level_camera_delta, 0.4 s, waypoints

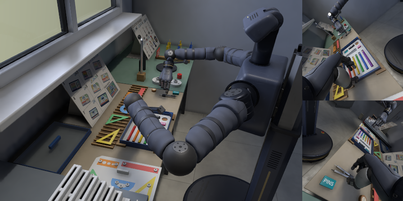R 126 774 1392, -1 100 -3, -21 -3 -98, 15, tips 15 26 124, 15 68 125, 7 44 74, -10 40 66, -21 39 60. L -11 695 904, -1 100 1, -22 0 -98, 24, tips 15 -27 124, 24 -66 125, 6 -66 125, -10 -40 66, -22 -39 59. Base. Camera 816, 2 52 85, 100 -3 0

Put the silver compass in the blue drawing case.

R499528500500499499501t500500500i500500500m500500500r500501499l500500500 L500500500500500500501t500500500i500500500m500500500r500500500l500500500
